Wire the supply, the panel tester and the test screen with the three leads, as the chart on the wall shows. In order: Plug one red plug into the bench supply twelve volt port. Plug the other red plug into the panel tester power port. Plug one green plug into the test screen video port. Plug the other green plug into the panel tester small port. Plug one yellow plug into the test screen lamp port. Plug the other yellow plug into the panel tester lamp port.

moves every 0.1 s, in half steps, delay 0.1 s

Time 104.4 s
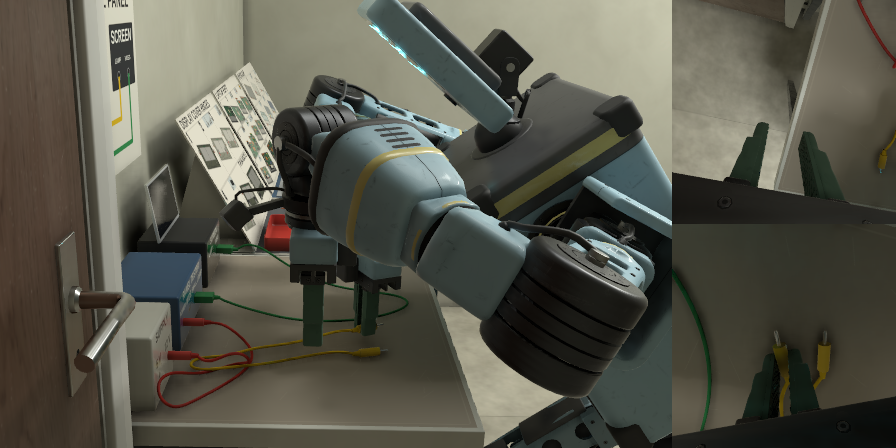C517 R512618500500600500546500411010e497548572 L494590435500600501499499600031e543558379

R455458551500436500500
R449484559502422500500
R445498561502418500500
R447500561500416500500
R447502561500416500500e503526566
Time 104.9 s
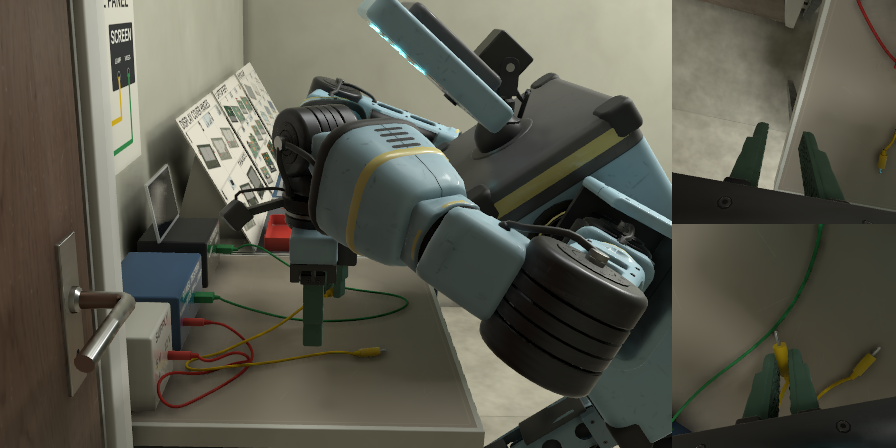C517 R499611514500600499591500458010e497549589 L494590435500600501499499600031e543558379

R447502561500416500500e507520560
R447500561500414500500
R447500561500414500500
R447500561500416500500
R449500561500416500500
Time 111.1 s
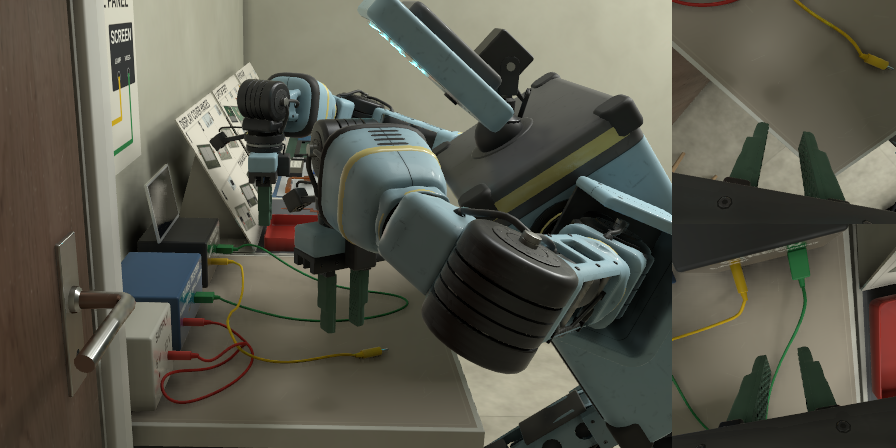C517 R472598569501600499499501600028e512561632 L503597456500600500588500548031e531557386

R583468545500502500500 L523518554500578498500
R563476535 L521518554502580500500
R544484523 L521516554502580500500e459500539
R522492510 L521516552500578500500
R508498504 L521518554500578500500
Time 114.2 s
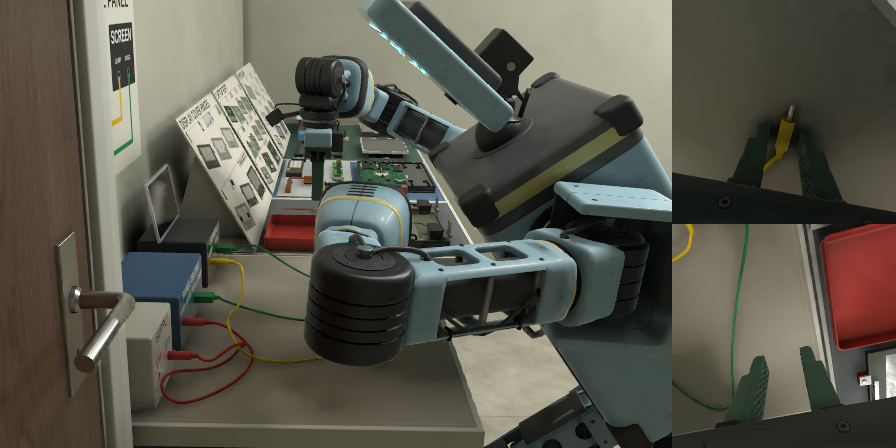C517 R493590580500600499499501600032e526559644 L513623488500600500544500410028e505570411

L500500500500500500472
hold
hold
hold
hold
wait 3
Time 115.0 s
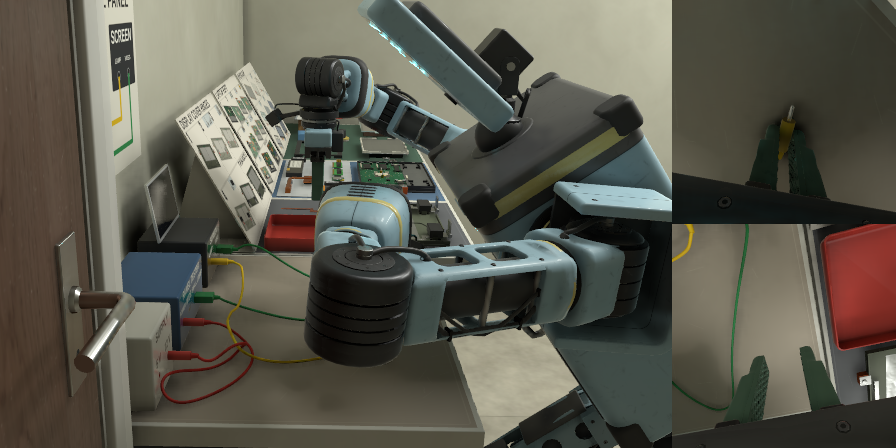C517 R493590580500600499499501600032e526559644 L513623488500600500544500410011e505570411

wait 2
L498480502
L492456506500498500500
L478440518500480500500
L465440529500456500500e492452526
L455460539500436500500
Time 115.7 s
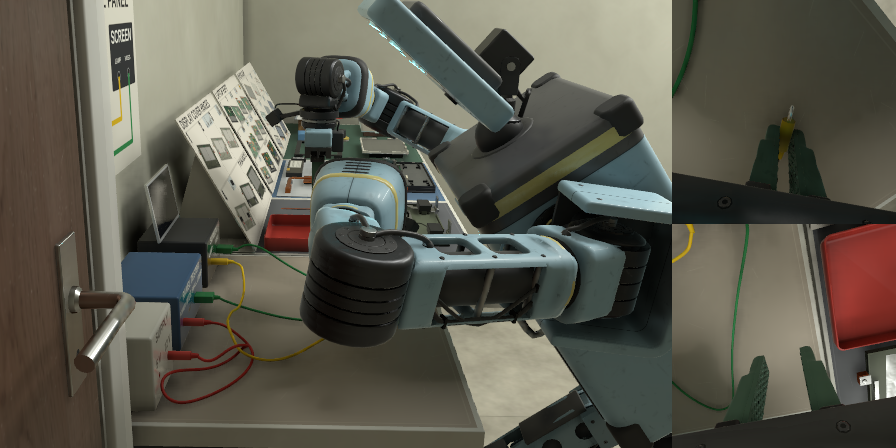C517 R493590580500600499499501600032e526559644 L509614490500600500553500415011e505566413

L449484545500424500500
L447500545500418500500
Re500502500 L447500545500416502500e485484546
L447500545500416502500e487480546
L449500545500416502500
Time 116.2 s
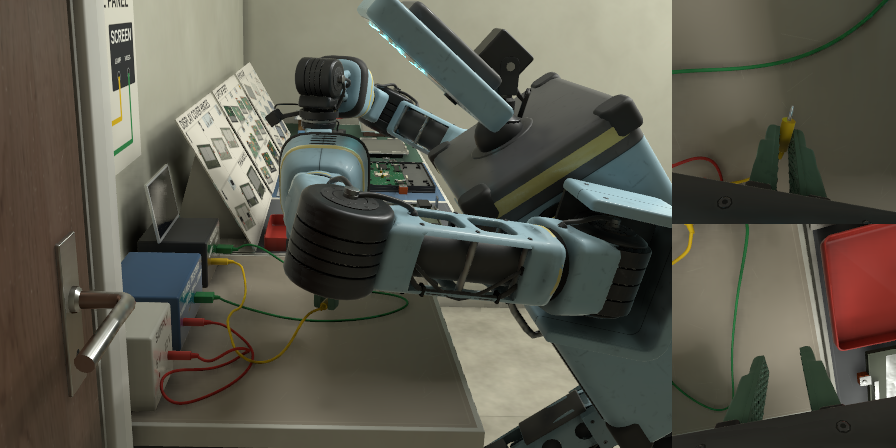C517 R492591580500600499499501600032e527558644 L496610502501600500596499473011e501559424

L447500545500416502500
L447500545500416502500
L447500545500416502500e491490550
L449500545500418502500e493486556
L449500547500418502500e495488556
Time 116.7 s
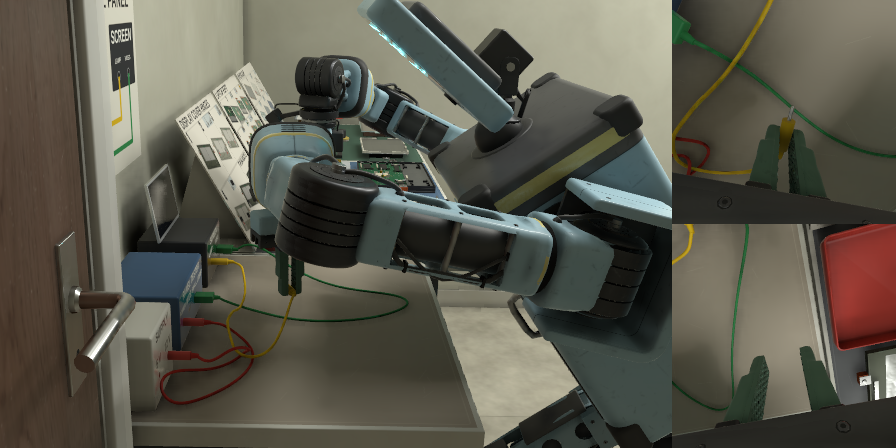C517 R492590580500600499499501600032e527558644 L482610515501600499587500549011e497557438

L447500547500416502500
L447500545500416502500
L447502545502418502500
L441508543502422502500
L437516537500430502500e501512566
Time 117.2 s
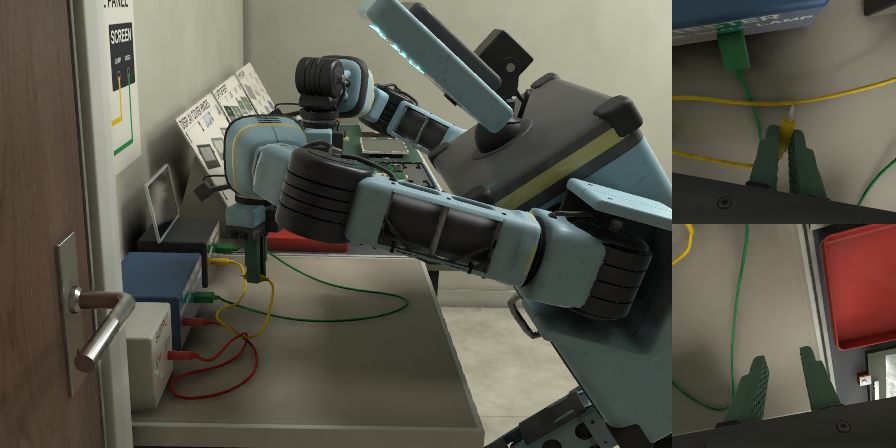C517 R493590580500600499499501600032e527558644 L467610527501600500527500596011e496556455

L446524523500454502500e501514548
L458526509502480502500e497514530
L476518502e500512510
hold
hold
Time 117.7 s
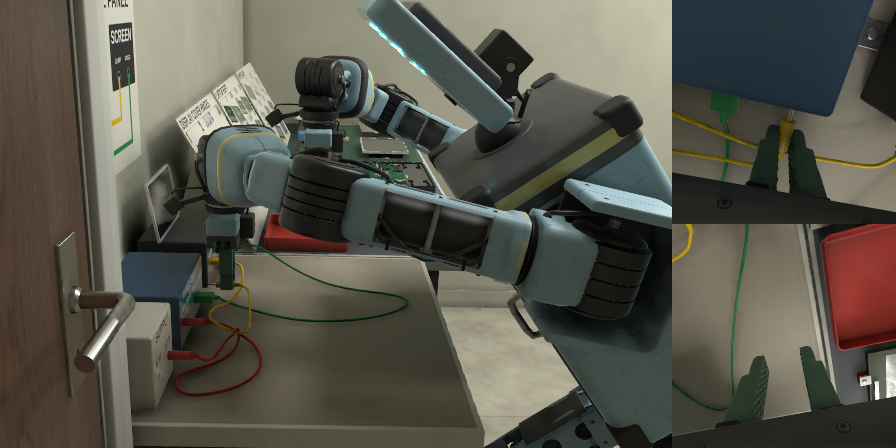C517 R492591580500600499499501600032e527558644 L456616532501600500499500600011e496560466

hold
L500500498
L498502496
L496502492
L494502490498498498500
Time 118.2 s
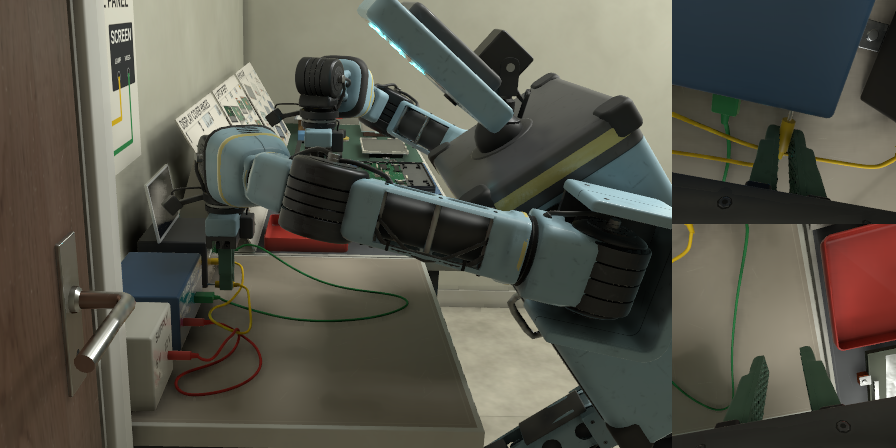C517 R492590580500600499499501600032e527558644 L456616531501600500499500600011e496560465

L494502490
L494502494
L490500496
L488500500
L490500500
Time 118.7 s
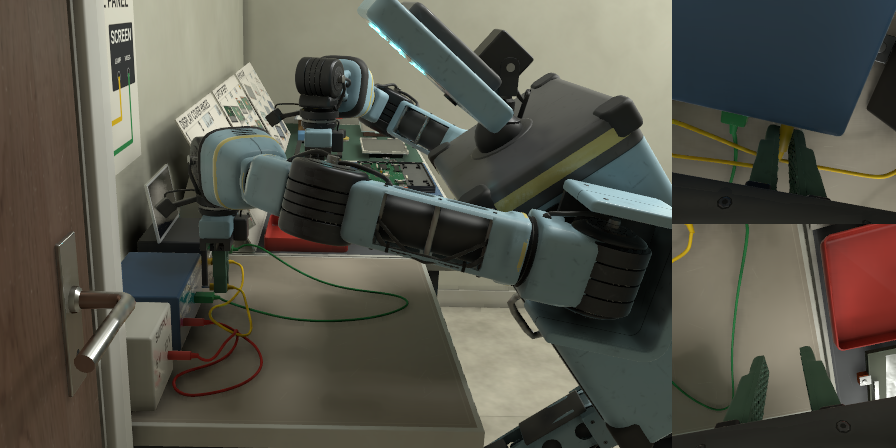C517 R493590580500600499499501600032e527558644 L454616529502600500498500600011e496560465

L490500500
L486500500
L486500500
L486500500
L488500500
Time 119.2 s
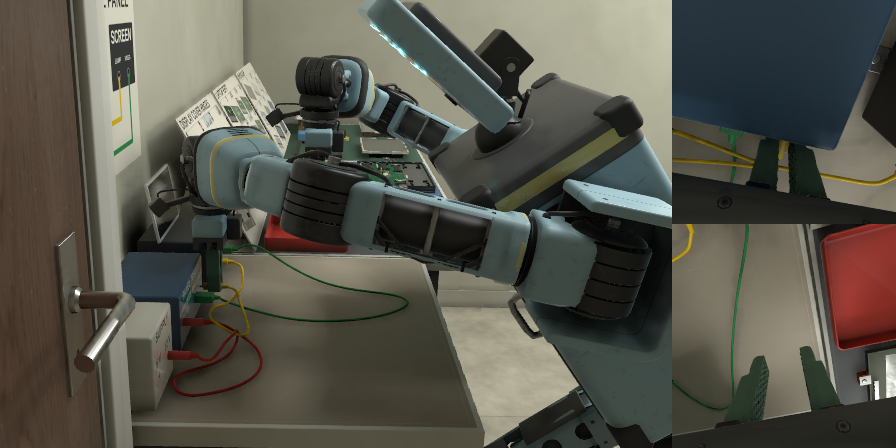C517 R493590580500600499499501600032e527558644 L452616529502600499498501600011e496561467

L488502500
L486502500
L482502500
L480502500
L482502500
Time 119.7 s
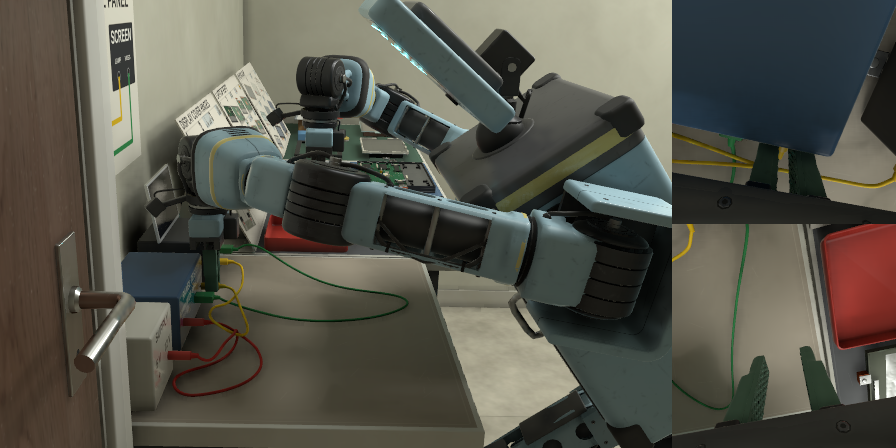C517 R493590580500600499499501600032e527558644 L450616529503600499498501600011e496562469

L484502500
L480502500
L478502500
L496502500500500500500
L496502500502500504500
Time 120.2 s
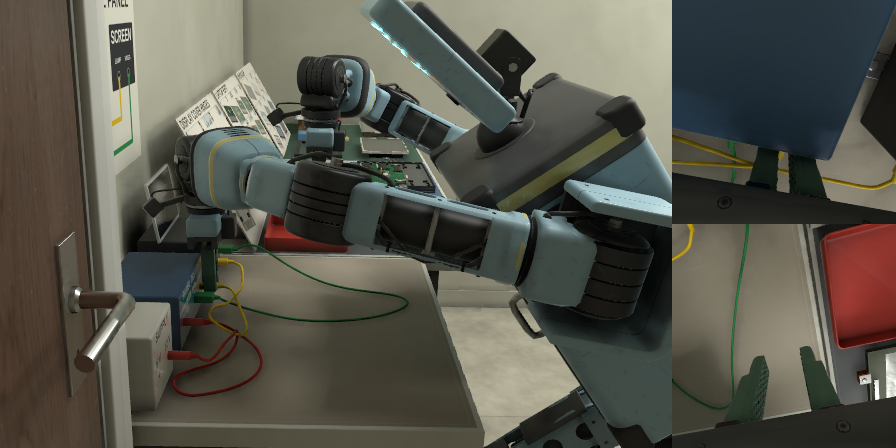C517 R493590580500600499499501600032e527558644 L450616529504600499498501600011e497562471

hold
hold
hold
hold
L498500500500500504500
L500500500
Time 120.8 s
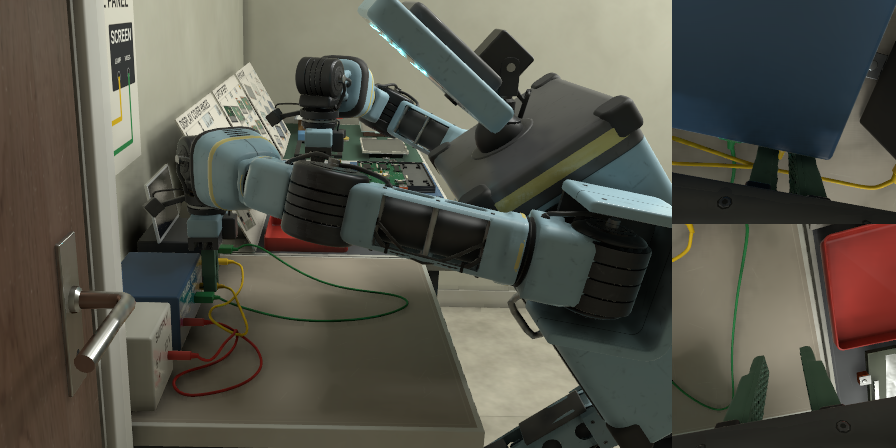C517 R493590580500600499499501600032e527558644 L450616529503600499498501600011e496562469

L502500500
hold
hold
L502500500500500498513
hold
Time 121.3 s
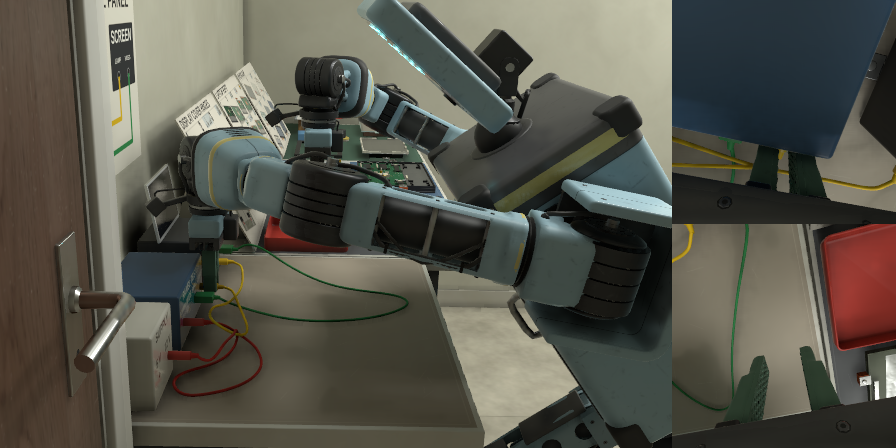C517 R492590580500600499499501600032e527558644 L450616529501600499498501600011e496562468

hold
hold
L500490500
L504472500
L514456488500500500503
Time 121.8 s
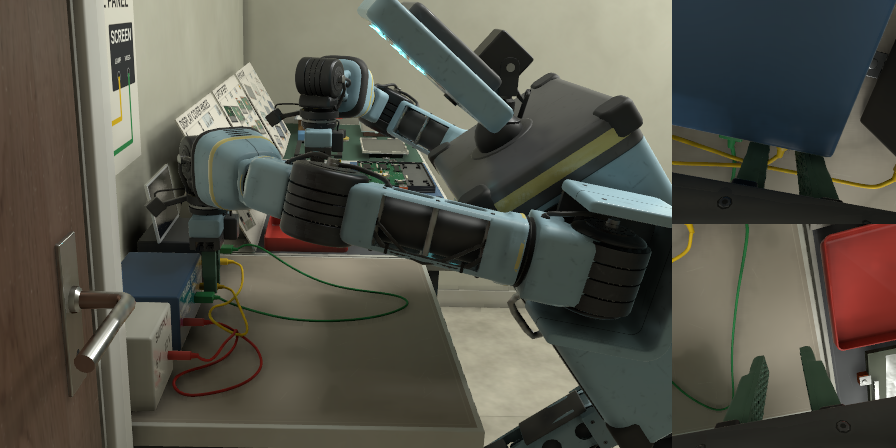C517 R492590580500600499499501600032e527558644 L450615529502600499499501600024e496561468

L529446466
L541448441500500500506e503456414
L551464417
L556476401500500500505
L558482397
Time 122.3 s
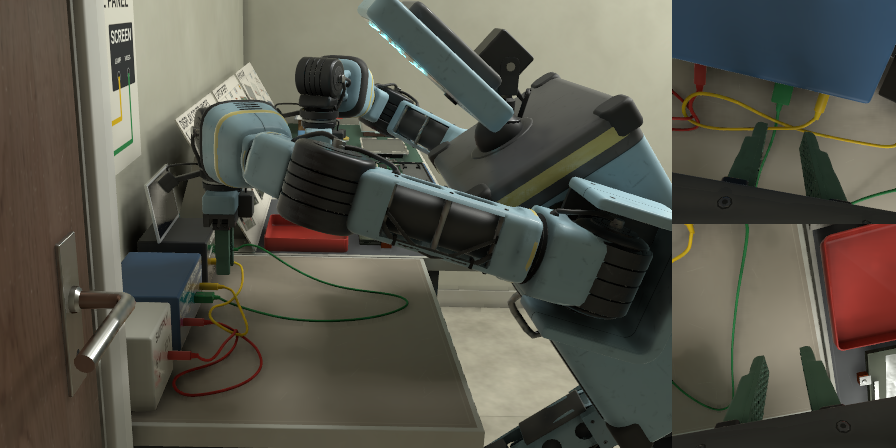C517 R493590580500600499499501600032e527558645 L459603517501600499499501600033e497552451

L560480397500500498505e530486382
L560480397e538488389
L558480397500500498506e546490393
L558480397e552496397
L560480397500500498505e558502401
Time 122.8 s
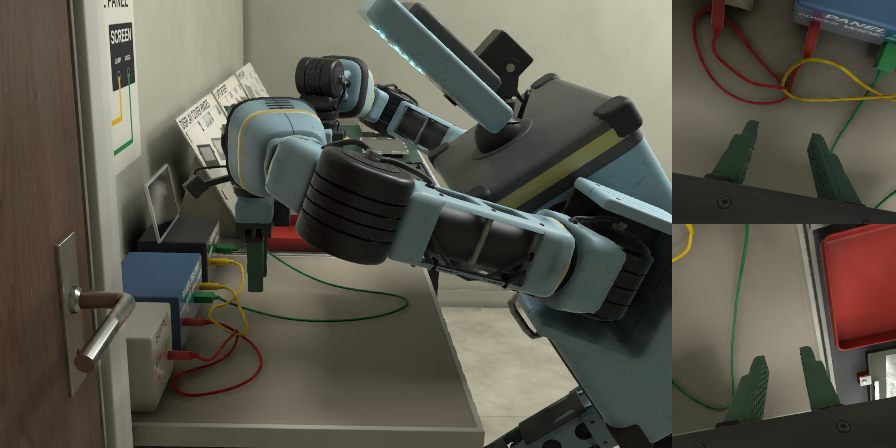C517 R493590580500600499499501600032e527559645 L474597490500600500499500600049e506549420

L558480397e564504407
L556482403500500498504e567506415
L552482409
L543486425
L531490445
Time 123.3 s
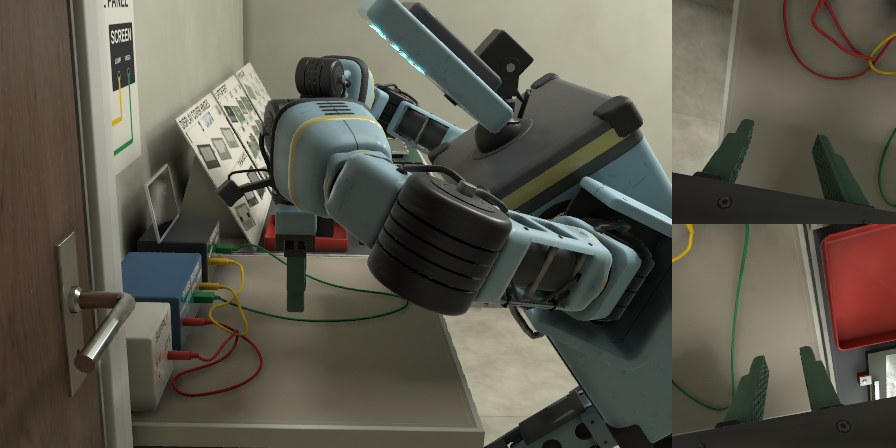C517 R493590580500600499499501600032e527559645 L489592463500600501499499600058e523551395

L519494466
L508498486
L502500496498500500503
hold
L500500500
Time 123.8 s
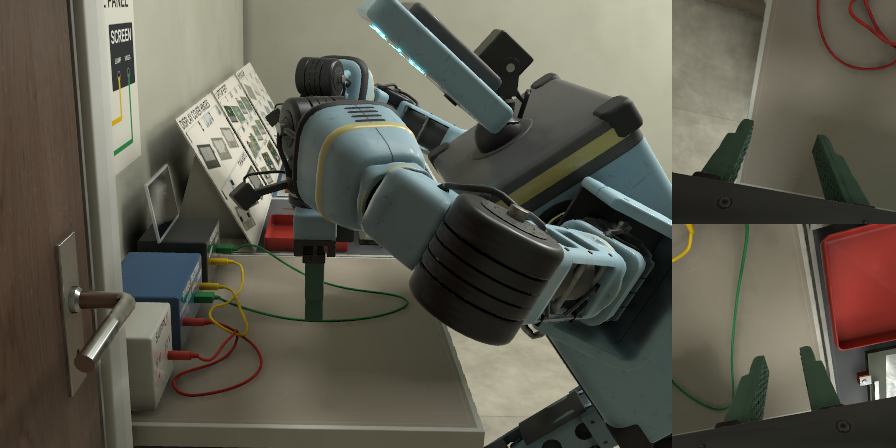C517 R492590580500600499499501600032e527559644 L494591455500600500499500600061e530552389

hold
hold
hold
hold
hold
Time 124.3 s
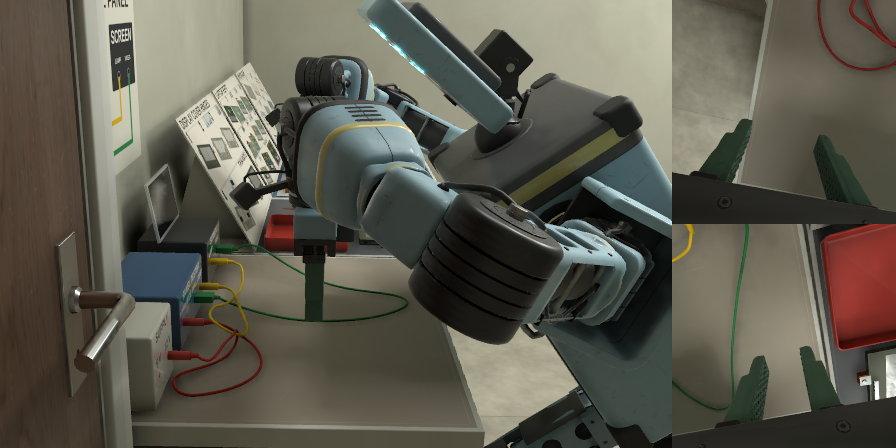C517 R493590580500600499499501600032e527558644 L494591455500600500499500600061e530552389

hold
hold
hold
hold
hold
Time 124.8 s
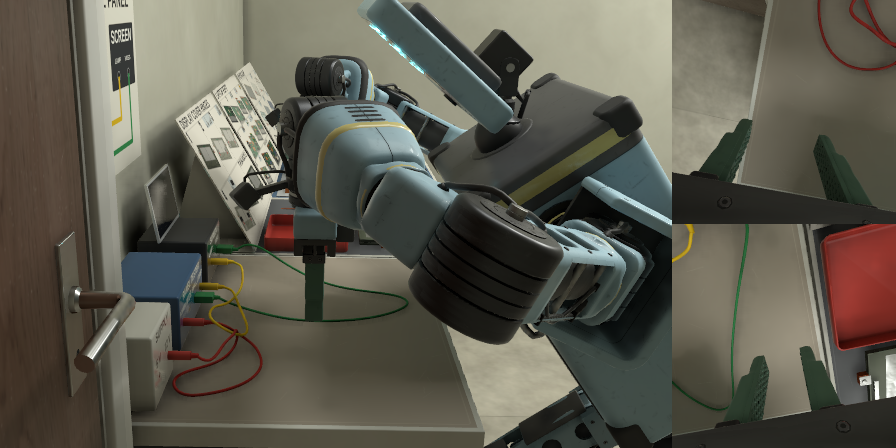C517 R493590580500600499499501600032e527558644 L494591455500600500499500600061e530552389

done
